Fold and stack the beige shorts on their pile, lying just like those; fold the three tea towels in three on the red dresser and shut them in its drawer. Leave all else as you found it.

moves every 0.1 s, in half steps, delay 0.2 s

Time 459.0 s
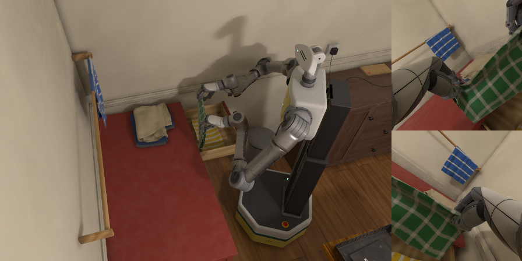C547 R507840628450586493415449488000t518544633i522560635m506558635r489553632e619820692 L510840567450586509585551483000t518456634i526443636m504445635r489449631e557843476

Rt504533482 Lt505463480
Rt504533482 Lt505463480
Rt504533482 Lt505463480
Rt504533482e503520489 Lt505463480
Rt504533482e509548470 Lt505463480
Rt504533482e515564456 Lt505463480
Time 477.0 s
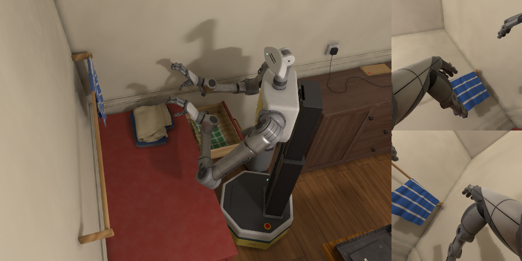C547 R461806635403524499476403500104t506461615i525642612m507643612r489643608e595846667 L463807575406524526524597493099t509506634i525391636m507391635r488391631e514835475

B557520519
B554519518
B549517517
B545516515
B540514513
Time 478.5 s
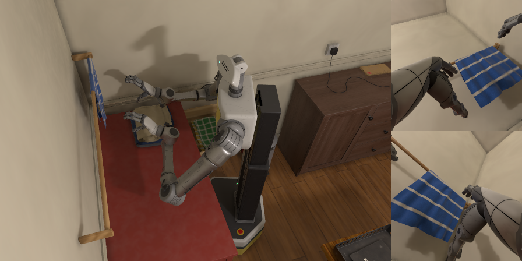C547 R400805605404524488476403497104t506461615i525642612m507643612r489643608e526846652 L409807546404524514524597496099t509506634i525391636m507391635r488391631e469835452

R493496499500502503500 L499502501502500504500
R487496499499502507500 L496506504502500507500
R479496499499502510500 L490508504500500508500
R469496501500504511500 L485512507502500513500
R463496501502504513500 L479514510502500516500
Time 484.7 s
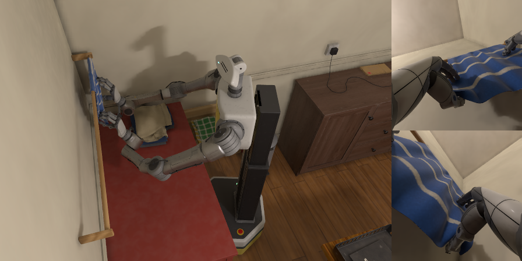C547 R352801608405468501532405499104t508486631i525613635m507613635r489613631e471825634 L368809556404474512474597504052t513483634i525415636m507415635r488415631e454821480

Rt500519504i500490503m500495501r500496500 Lr500495500
Rt500530504i499483504m500491501r500494500
Rt500525503i500485502m500491500r500494500
R504494498t499508501i500494500m500496500r500495500 L504498498
R506494497t497494499i500503498r500496500 L506498497
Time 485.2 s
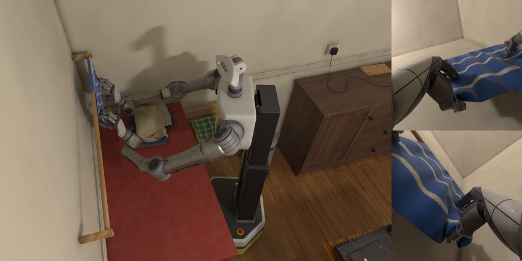C547 R352801608405469501531405499077t512509637i524599638m507605636r489607631e471825634 L368809556404474512474597504071t512493634i525406636m507405635r488405631e454821480

Rt497489499i500509497m500502500
Rt497489498i501510497
Rt498491498i501508497m500503499
Rt498493498r500499500
Rm500501500r500498500
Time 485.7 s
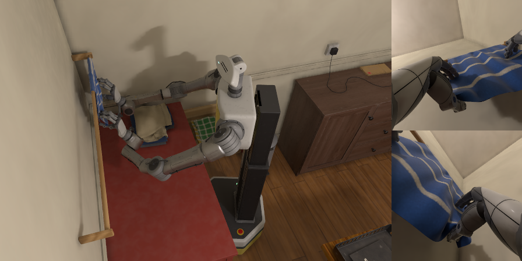C547 R352801608405469501531405499083t511503636i524600637m507604636r489602631e472825634 L368809556404474512474597504071t511493634i525406636m507405635r488405631e454822480

hold
Rt499498500
hold
hold
hold
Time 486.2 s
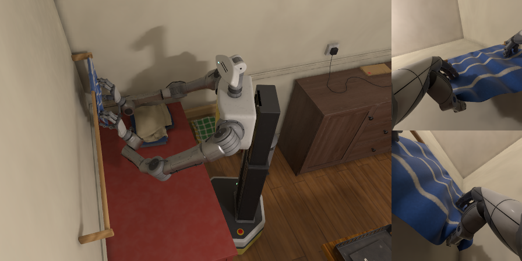C547 R352801608405469501531405499092t510497635i525604636m507606636r489601631e472825634 L368809556404474512474597504071t511493634i525406636m507405635r488405631e454822480

Ri500501500
hold
Rt500502500i500499500m500499500 Lt500498500i500502500m500502500r500502500
R503500500t500507501i500496501m500498500 Lt500493500i500503500r500505500
R503502500500500497500t500516501i500491501m500495500e498504490 L503502497500500497500t501481499i499509500m500505500r500506500
R501502499t501529500i499484501m500491500 Lt502468495i499517499m500510499r500505500
R501502499500500497500t501537497i499479500m500489500 L503502497t503463491i499522497m500514498r500506500
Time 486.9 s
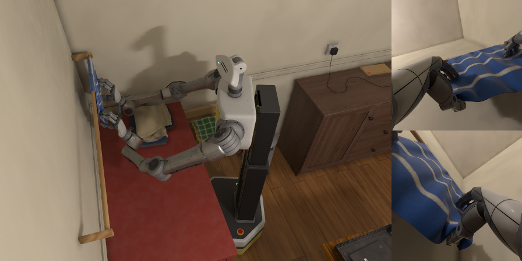C547 R352801608405469501531405499087t510500635i525602636m507604636r489601631e472825634 L368809556404474512474597503065t512489634i525408636m507407635r488408631e454822480

R501502499500500497500t501531494i499482498m500489499r500496500 L503504497t502474492i499519496m500514497r500508500
R503502500500500497500t502531488i499474494m500477497r500493500 L501504499t499489497i500510498m500510499r500507500
R503502500500500497500t501518492i499479494m500476497r500490500 L501502499499500499500t496507503i500498501m500502501r500503500
R503502500500500497500t499506497i500488497m500483498r500492500 L503502497t495520507i501491503m500498502r500503500
R504502498500500497500t496487504i501505502m500500501r500496500 L503504497501500499500t495527506i501486503m500493502r500499500
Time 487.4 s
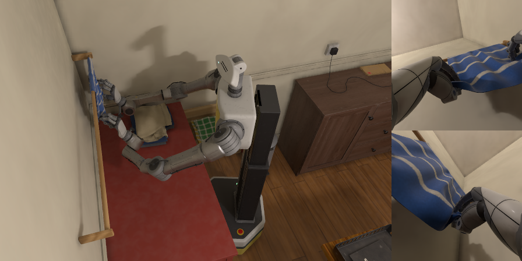C547 R352803609404472501528404500013t518547628i523570634m507582634r489596631e473826634 L368811556404475513475597503007t519452627i524433632m507424633r488418631e454822480

R503504497500500497500t496481506i501508502m500504502r500490500 L503504497501500499500t497516504i501494501m500499501r500504500
R501504499500500497500t495474506i501515503m500509502 L503502497t498510501i501496500m500498500r500501500
R503502500500500497500t497486503i501507501m500501501r499489500 L503502497t500501500i500502500m500502500r500503500
R503502500500500497500t498490502i501507501m500503501r499497500 L503502497499500499500i500501500
R503502500500500497500t500497500i500501500r500498500 L503502497t501497500m500502500r500503500
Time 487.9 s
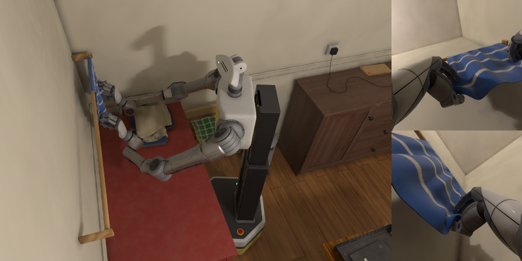C547 R352805609403474501526403500033t515528633i524576635m507578635r489582631e474827635 L368812556404476513477597503041t514477634i525421635m507420635r489421631e455823480

R501502499t499495500i500505500m500504500r500504500 L503502497501500499500t500498500i500501500m499500500r500504500
R501502499500500497500t500499500i499500500m500501500r501500500 L501504499501500499500t501484497i499509498m500504499r500505500
R504502498501500496500i500499500 L501504499t503471491i499517496m500508498
R504502498t501503500m500497500r500497500 L503502497t504463486i498521494m500512497r500503500
R503502500500500497500i500499500m500499500r500495500 L503502497499500499500t502473488i499516495m500511497r500504500
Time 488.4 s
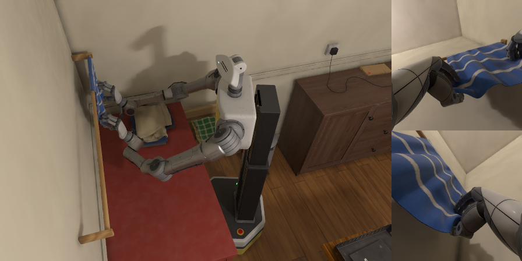C547 R351806609403477501523403500043t514521634i524580635m507581635r489581631e474827635 L368814556403478513478598503027t516468633i524427634m506423635r489426631e455823480

R501502499t501518496i499491498m500495498r499495500 L503502497t500485494i499511497m500509498r500505500
R503504500500500497500t503531491i499483496m500491497r500496500 L503502497501500499500t500487495i499513496m500506499r500506500
R504504498t504537486i498479494m500488497r500497500 L503502497t500486494i498515495m500505499r500506500
R504504498500500497500t502527489i499484495m500490498r500496500 L503502497t500486493i498516494m500505499r500505500
R503504497t500515494i499487496m499492499r500494500 L503502497499500499500t500484492i498518494m500506499r500505500
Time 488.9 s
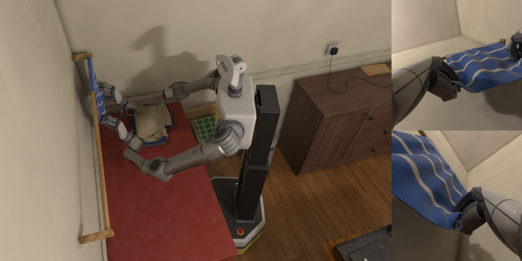C547 R351808610402480501520402500010t518544629i524567633m507573633r489575631e475828636 L368815556403479513479598503000t520447627i524436633m506437632r489432631e455824480

R501506499501500496500t500514494i499485496m499493499r500494500 L501504499t500484493
R501508499t500515493i498483495m500492498r500495500 L500504497t501482491i498519493m499506498r500503500
R503508500501500496500t501516492i498481494m500490497r500495500 L501504499501500499500t501481490i497519492m499507498r500503500
R503508500500500494500t501517491i498480493m500489497r500495500 Lt501480489i497520491m500508497r500503500
R503508500t501518490r500496500 L501502499500500497500t501480489
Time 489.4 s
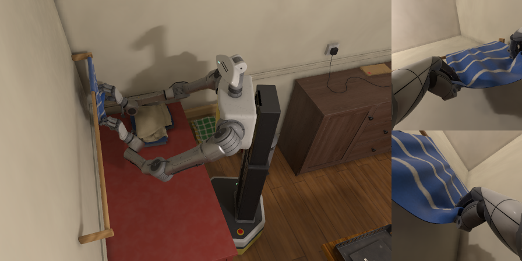C547 R352809610402482501518402499000t519552628i524567634m506568634r489567631e476828637 L368816556403480513480598502000t519447628i525437635m506439633r489438632e456824481

Rt501519490i498479492m499488496r500497500 Lt501480489i496520491r500502500
R501508499500500497500t501520490i498478492r500497500 Lt502479489m499508497
Rt501520490 Lt502479489i494520492
Rt501520489i498477491m500487495r500497499 L501498499t502479489i497521491
Rt502521489r500496499 Lt502479488i498522491m500508497r500502500
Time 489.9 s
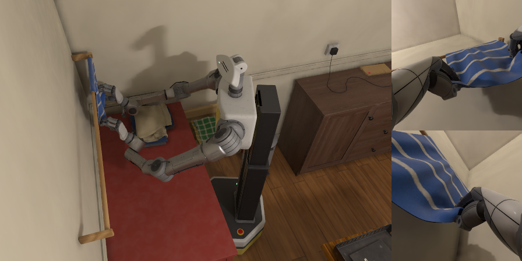C547 R352809610401483501517401500000t519552629i524567635m506567635r489563632e477828637 L368817556403481513481598503000t520446629i524438635m506440633r489441632e456824480

Rt502521488i498476491m500486495 Lt502478487
Rt502521488 Lt502478487i497523490m500508496
Rt502522488m499486494r500498500 Lt502478487
Rt502522488i498475490m499485494 Lt502477487m500509496r500501499
Rt502523487r500498500 Lt502477487i491519491r500502499
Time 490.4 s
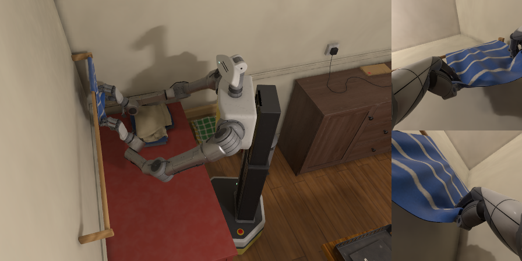C547 R352809610401483501517401500000t519552630i524567636m507566636r489560631e477828637 L368817556403481513481598503000t519447629i529439635m506441634r489443632e456824480

Rt502523487 Lt502477487i489517492
Rt502523486m499484493r500498500 Lt502477487r500501500
Rt502524486 L499500499t502477487i490519492
Rt502524486 Lt502477487i498524489m499510495
Rt502524486 Lt502476487
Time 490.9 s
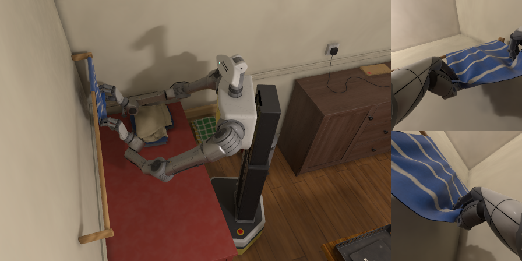C547 R352809610401483501517401500000t519552630i529565636m507566636r489558632e477829637 L368817556403481513481598503000t519446629i521438636m507441634r489445631e456824480

Rt502524486 Lt502476486
Rt502524486 Lt502476486
Rt502524486 Lt502476486r500501500
Rt502524486 Lt502476486
Rt502524486 Lt502476486
Rt502524486 Lt502476486
Rt502524486 Lt502476486
R500506497t502524486 L501498499t502476486
R500502497t502524486 L501494499t502476486
R501494499t502524486 L501488499t502476486
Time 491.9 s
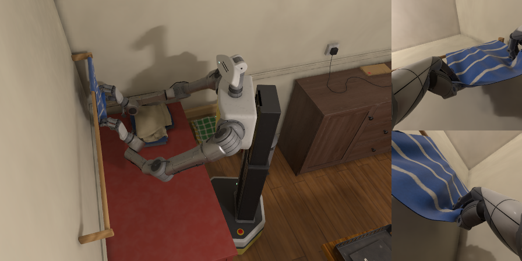C547 R352809610401483501517401500000t519552630i529565636m507566636r489557632e477828637 L368817556403481513481598503000t519446630i522437636m506442634r489446631e456824481

R501484499t502524486 L501482499t502476486m500508496
R501474499t502524486 L504476498t502476486
R504464498t502525486i493478491 L504470498t502476486
R508456497t502525486 L506464497t502476486
R511456497500498500500t502525486r500499500 L510460496500502503500t502476486
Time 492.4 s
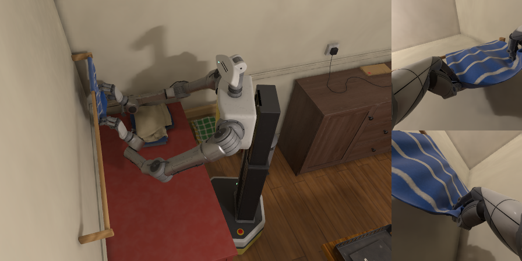C547 R352806610401484501516401500000t519552630i529563635m507564636r489557632e477828639 L368814556403481513482598503000t519446630i522437636m506442634r489446631e455824479

R518456495501494501500t503526486i492479491m499487494 L515458493t502476486
R527460492500492503500t503526486 L520458491501504501500t502476486
R537464491500492503500t503526486r500499500 L524460487t502476486
R544464489500492503500t502525486m499487494r500498500e523508519 L531460482501504501500t502476486
R549466486500492503500t503525486 L534462479500504503500t502476486
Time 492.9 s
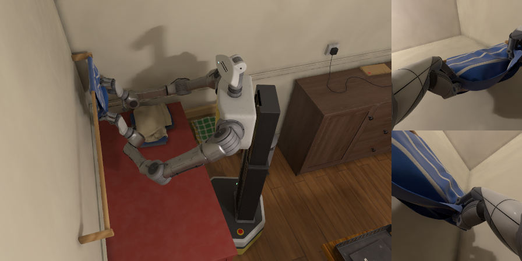C547 R355795610401484498516401500000t519553630i533559635m506562635r489556632e480826644 L370804555403481514481598503000t519446630i522438636m506442634r489446631e454821473

R553470485499492504500t503525486 L535464478500504503500t502476486e496488463
R551474485500492506500t503525486m500487494 L535468478t502476486i498525489
R546478483502494504500t503525485 L532470478500504503500t502476486
R545482482500494503500t503525485 L529474478502504504500t502476486
R543482481499494504500t503526485 L528474477502504504500t502475486m499511495
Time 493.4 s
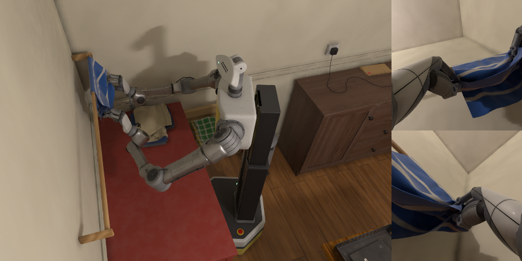C547 R368787606402482491518402502000t519553630i533559635m505561636r489554632e488829650 L379794551403480517481598503000t519447630i523438636m506442634r489446631e454819462

R542484479500494506500t503526485 L529478475502504504500t502475486
R542482479499496507500t503526485 L529478473502504504500t503475486m499512494
R542484479499496507500t503525485 L531478474502504504500t503474485r500501500
R542484476500496506500t503525485i488480491m500486493 L531478474503504506500t503474485
R542484474499494504500t503525485 L529478473t503474485
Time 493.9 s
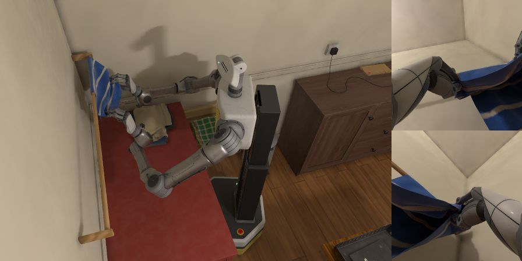C547 R379783602403479487521402503000t519553630i533560635m506561636r489554632e494831653 L387788545405478521478597505000t519447630i526440636m506440636r489446631e455818453

R542486474499494504500t503526485 L529480473500502506500t503474485
R543486472500496506500t503526485e514514494 L531480471500504506500t503474485
R543488472500496506500t503526485r500499500e514516491 L532482470502504504500t503474485
R543488472499496504500t503526485 L532482467502504504500t503474485
R545488471499494504500t503526485 L530482465503504506500t503474485e508484466
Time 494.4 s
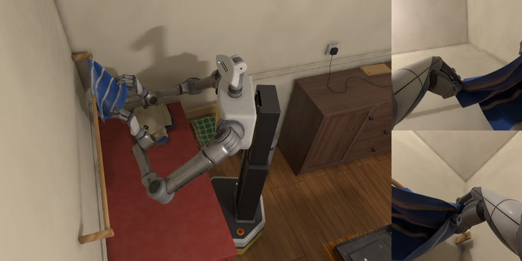C547 R390779595405475483525403505000t519553630i533559635m506561636r489554632e499834653 L394783538406474524475597506000t519447630i526440636m506440636r489447631e458816444

R543490469500494506500t503526485 L530484465503504506500t503474485
R542492468500496506500t503526485 L530486465502504504500t503474485
R543492467499496504500t503526485 L532488464502502504500t503474485
R545492465499496504500t503526485 L533488463502502504500t503474485
R545494465500494506500t503526485 L532490464502504504500t503474485
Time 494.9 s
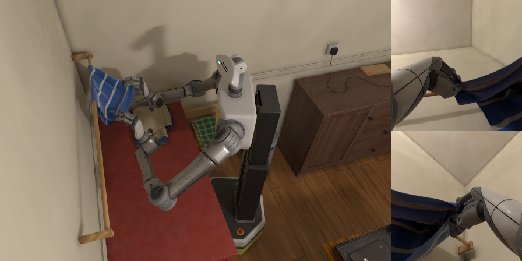C547 R401777588407471479529404506000t519553631i533559635m506561636r489554632e503838652 L402779529408471527472596509000t519447630i526440636m506440636r489447631e461813434

R542496468500494506500t503526485 L529492467500504506500t503474485
R539496471499496504500t503526485 L526494470502502504500t503474485
R538498475499498504500t503527485m500485492 L522496474502502504500t503474485
R536498482t503527484i488480491 L521494481t503474485
R534498488500498503500t503528484m500484492 L518494487t503474485
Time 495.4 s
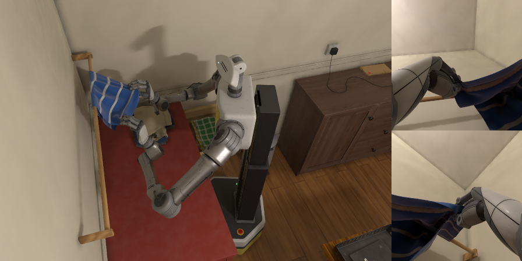C547 R410775579408468476531405508000t519553631i533559635m506562637r489554632e505841649 L409777520410468529469595510000t519447630i526440636m506440636r489447631e466811424

R530500492t503528483i488479490r500498500 L514494491t503474485
Rt503529483 Lt503474485
R527500498500498503500t503529483m498483491 Lt503474485
R525500499t503529483i490476489 L507496501t503474485
Rt503530483 Lt503474485
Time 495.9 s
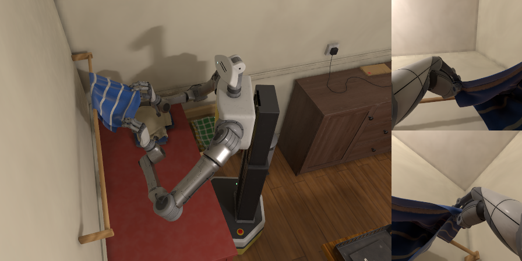C547 R412775576409467476532406509000t519553631i530560636m508562638r489552632e505842647 L412776517410467530468594511000t519447630i526440636m506440636r489447631e469810420

Rt503530483 Lt503474485
Rt504531482i492475488 Lt503474485
Rt504531482 L510496501t503474485
Rt504531482 Lt503474485
Rt504531482 Lt503474485
Rt504531482 Lt503474485
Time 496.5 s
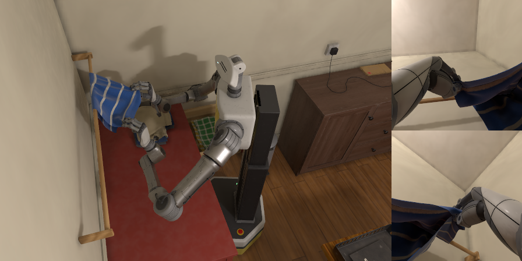C547 R413775576409466476532406509000t519552632i528561637m507560637r489552632e506842647 L412776517411466529468594511000t519447630i526440636m506440636r489447631e469810421

Rt504531482 Lt503474485
Rt504531482 Lt503474485
R520498500t504531482i492474488m498485492 L507492501t503474485e493490502
R520488500t504531482e507492501 L507482501t503474485e493480502
R520474500t504531482e507478501 L506470500t503474485e496472502
R520462500t504531482e506464503 L507458498t503474485e499464501
R517452500t504531482e502456504 L506450500t503474485e499456501
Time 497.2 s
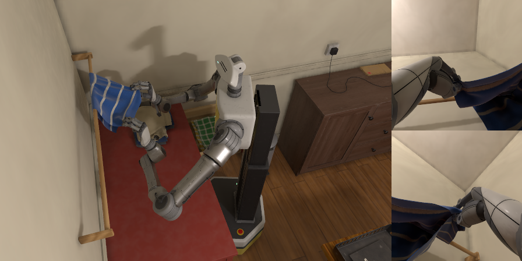C547 R413774576409466476532406509000t519552632i528561637m504556636r489552632e506842647 L412775517411467529468594511000t519447630i526440636m506440636r489447631e468808421

R513446501t504531481m502490494e497454503 L504444501t503474485e496452502
R510450501t504531481e497456503 L503450500t503474485e496456502
R508456500t504531481e499458501 L503456500t503474485e499460501
R507458501t504531481e499458501 L504458498t503474485e499460501
R507460501t504531482e500458503 L506458500t503474485e499460501
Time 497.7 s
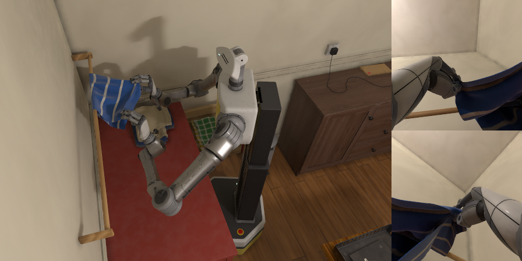C547 R415762576409466475533406509000t519552632i527561637m506555635r489552632e506831647 L413762517411466529468594511000t519447630i526440636m506440636r489447631e468797420

R508458500t504531482e500456503 L506458500t503474485e499460501
R508456500t504531482e499456501 L504458501t503474485e500460503
R510452501t504531481e499454501 L504454501t503474485e497458503
R510452501t504531481e497454503 L506452500t503474485e497456503
R513452501t504531481e497454503 L507454498t503474485e499456501
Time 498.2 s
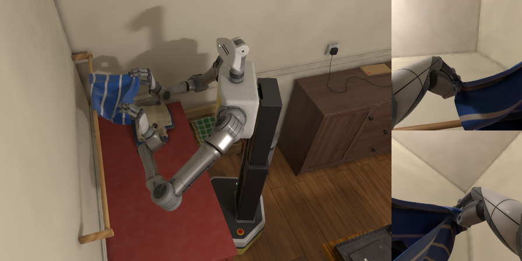C547 R414751576409466475532406509000t519552632i527561637m506555635r489552632e506820647 L413752517411466529468594511000t519447630i526440636m506440636r489447631e468786420

R516452501t504531481e499456501 L508456500t503474485e499458501
R518452501t504532481e500456503 L508456500t503474485e497460503
R521454501t504532481e500458503 L510458501t503474485e499460504
R524460501t504532481e503458503 L511466500500502503500t503474485e499464504
R528470499t504532481e503472503 L514478500t503474485e499478504
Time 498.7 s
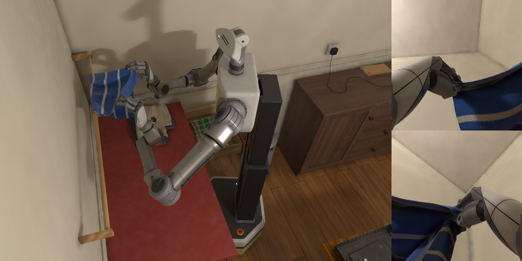C547 R412741576409467475531405509000t519551633i527560637m506554635r489552632e506809647 L412740517410467529468594511000t519447630i526440636m506440636r489447631e468774420

Rt504533481 Lt503474485
Rt504533481 Lt503474485
Rt504533481 L511494500t503474485
Rt504533481i493474488 Lt503474485
Rt504533481m500491494 Lt503474485
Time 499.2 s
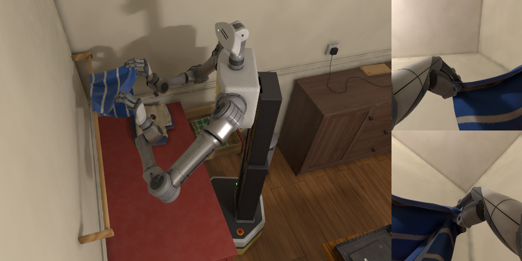C547 R412737576408468475531405508000t519550633i527560637m506553635r489552632e507803647 L412737517411466530468594511000t519447630i526440636m506440636r489447631e468769420

Rt504533481 Lt503474485
Rt504534481 Lt503474485
R528484502t505536480 Lt503474485
Rt505538479i493475488m498491495 Lt503474485
Rt505539478 Lt503474485
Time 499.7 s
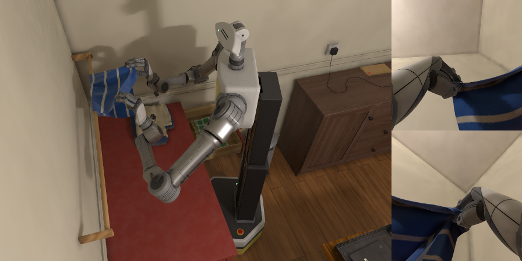C547 R412737576409468476531405508000t518547634i526558636m507552634r489552632e507803647 L412736517411466530468594511000t519447630i526440636m506440636r489447631e468769420

Rt505538479 Lt503474485
Rt505536479 Lt503474485
Rt505536479 Lt503474485
Rt505535479 Lt503474485
Rt505535479 Lt503474485
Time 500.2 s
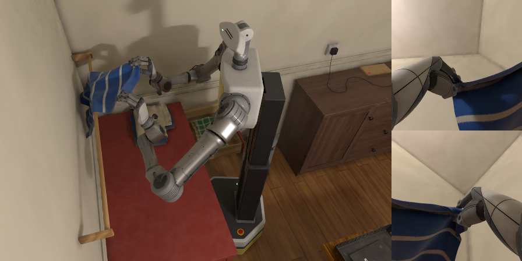C547 R417735576409466475533406509000t518550634i527557636m504552634r489551632e507803648 L414736517411465530467594511000t519447630i526440636m506440636r489447631e468769421

Rt505535479 Lt503474485
Rt504535480 Lt503474485
Rt504535480 Lt503474485
Rt504535480 Lt503474485
Rt504535480 Lt503474485
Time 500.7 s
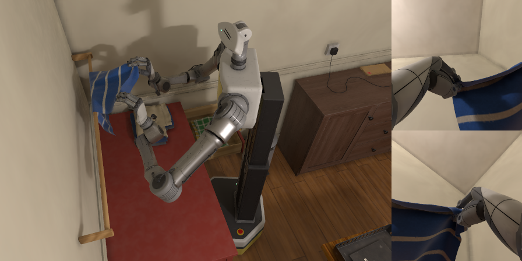C547 R415735576409466475533406509000t518550633i527557636m504552634r489551632e507803648 L413736517411466530467594511000t519447630i526440636m506440636r489447631e468769421

Rt504535480 Lt503474485
Rt504535480 Lt503474485
Rt504535480 Lt503474485
Rt504535480 Lt503474485
Rt504535480 Lt503474485
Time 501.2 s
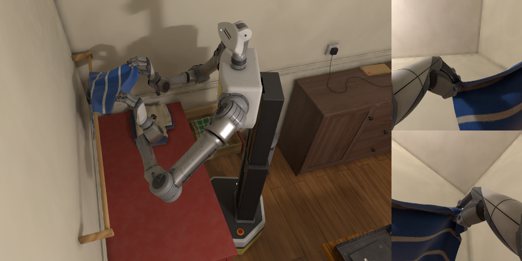C547 R415735576409466475533406509000t518550633i527557636m504552634r489551632e507803648 L413736517411466530468594511000t519447630i526440636m506440636r489447631e468769421

Rt504535480 Lt503474485
Rt504535480 Lt503474485
Rt504535480 Lt503474485
Rt504535480 Lt503474485
Rt504535480 Lt503474485
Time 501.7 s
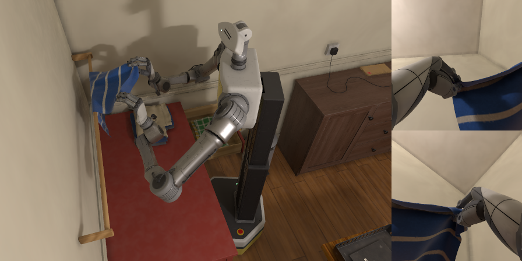C547 R415735576409466475533406509000t518550633i527557636m504552634r489551632e507803648 L413736517411466530468594511000t519447630i526440636m506440636r489447631e468769421

Rt504535480 Lt503474485
Rt504535480 Lt503474485
Rt504535480 Lt503474485
Rt504535480 Lt503474485
Rt504535480 Lt503474485
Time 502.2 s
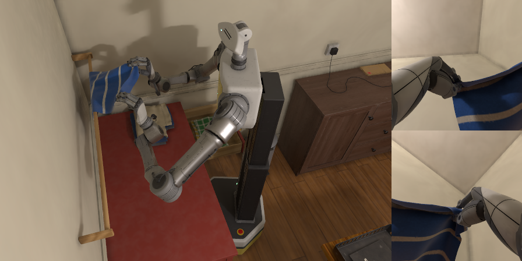C547 R415735576409466475533406509000t518550633i527557636m504552634r489551632e507803648 L413736517411466530468594511000t519447630i526440636m506440636r489447631e468769421

Rt504535480 Lt503474485
Rt504535480 Lt503474485
Rt504535480 Lt503474485
Rt504535480 Lt503474485
Rt504535480 Lt503474485
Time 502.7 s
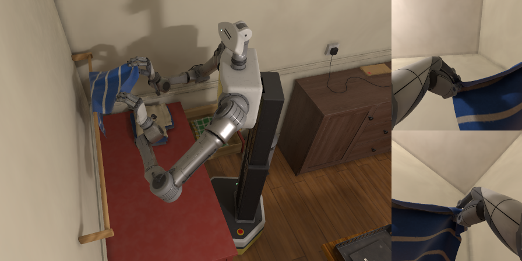C547 R415735576409466475533406509000t519550633i527557636m504552634r489551632e507803648 L413736517411466530468594511000t519447630i526440636m506440636r489447631e468769421

Rt504535480 Lt503474485
Rt504535480 Lt503474485
Rt504535480 Lt503474485
Rt504535480 Lt503474485
Rt504535480 Lt503474485
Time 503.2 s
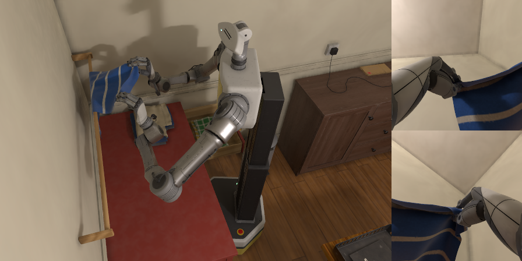C547 R415735576409466475533406509000t519550633i527557636m504552634r489551632e507803648 L413736517411466530468594511000t519447630i526440636m506440636r489447631e468769421

Rt504535480 Lt503474485
Rt504535480 Lt503474485
Rt504535480 Lt503474485
Rt504535480 Lt503474485
Rt504535480 Lt503474485
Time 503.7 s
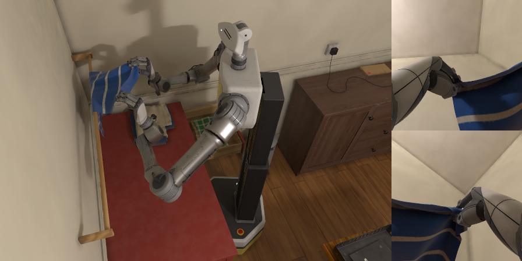C547 R415735576409466475533406509000t519550633i527557636m504552634r489551632e507803648 L413736517411466530468594511000t519447630i526440636m506440636r489447631e468769421

Rt504535480 Lt503474485
Rt504535480 Lt503474485
Rt504535480 Lt503474485
Rt504535480 Lt503474485
Rt504535480 Lt503474485
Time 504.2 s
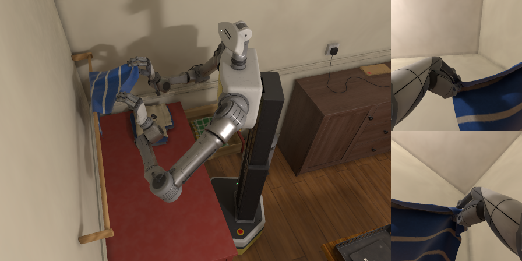C547 R415735576409466475533406509000t519550633i527557636m504552634r489551632e507803648 L413736517411466530468594511000t519447630i526440636m506440636r489447631e468769421

Rt504535480 Lt503474485
Rt504535480 Lt503474485
Rt504535480 Lt503474485
Rt504535480 Lt503474485
Rt504535480 Lt503474485
